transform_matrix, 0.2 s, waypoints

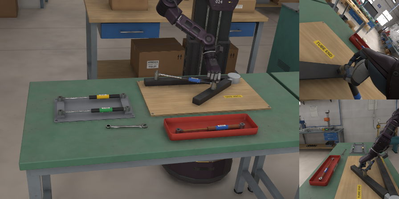R 524 -109 66, -1 0 -100, 97 24 -1, 2, tips 14 28 90, 16 49 92, 6 37 55, -8 33 50, -18 33 45. Base. Camera 2118 -576 843, -87 9 -48, 7 100 6
matrix: -0.243 0.970 -0.010 0.524 0.970 0.243 0.000 -0.109 0.003 -0.010 -1.000 0.066; gripper: 0.002; thumb: 0.014 0.028 0.090; index: 0.016 0.049 0.092; middle: 0.006 0.037 0.055; ring: -0.008 0.033 0.050; little: -0.018 0.033 0.045
base: 0.000 0.000 0.000

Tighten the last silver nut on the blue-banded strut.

matrix: 0.300 0.954 -0.005 0.522 0.954 -0.300 -0.003 -0.108 -0.004 -0.004 -1.000 0.066; gripper: 0.000; thumb: 0.017 0.045 0.081; index: 0.019 0.031 0.080; middle: 0.006 0.037 0.054; ring: -0.008 0.033 0.048; little: -0.017 0.033 0.044
